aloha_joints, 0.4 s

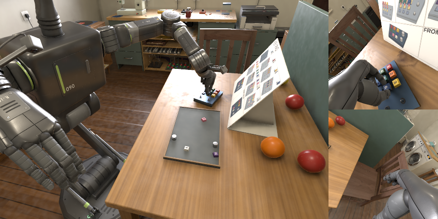R joints 103 73 -56 127 -96 98 -128, 410 -293 289, 0 0 -100, 100 0 0, 96, tips 15 -12 123, 21 106 124, 4 106 125, -13 107 122, -28 104 102. L joints 108 64 -115 106 61 -97 129, 467 434 50, 0 -1 -100, -8 -100 1, 3, tips 15 -34 125, 15 -61 125, 7 -43 72, -10 -41 63, -21 -39 58. Torso joints 191. Camera 704 -387 560, -42 68 -60, 87 50 -4
[1.894, 1.118, -2.002, 1.859, 1.062, -1.687, 2.258, 0.03, 0.015, -0.034, 0.125, 0.015, -0.061, 0.125, 0.007, -0.043, 0.072, -0.010, -0.041, 0.063, -0.021, -0.039, 0.058, 1.801, 1.268, -0.982, 2.222, -1.672, 1.703, -2.242, 1.00, 0.015, -0.012, 0.123, 0.021, 0.106, 0.124, 0.004, 0.106, 0.125, -0.013, 0.107, 0.122, -0.028, 0.104, 0.102, 0.191]

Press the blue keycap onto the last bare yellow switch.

[1.882, 1.118, -2.005, 1.856, 1.055, -1.677, 2.263, 0.00, 0.015, -0.037, 0.124, 0.016, -0.058, 0.125, 0.006, -0.043, 0.072, -0.010, -0.041, 0.064, -0.021, -0.039, 0.058, 1.801, 1.268, -0.982, 2.222, -1.672, 1.702, -2.242, 1.00, 0.015, -0.012, 0.123, 0.021, 0.106, 0.124, 0.004, 0.106, 0.125, -0.013, 0.107, 0.122, -0.028, 0.104, 0.102, 0.191]
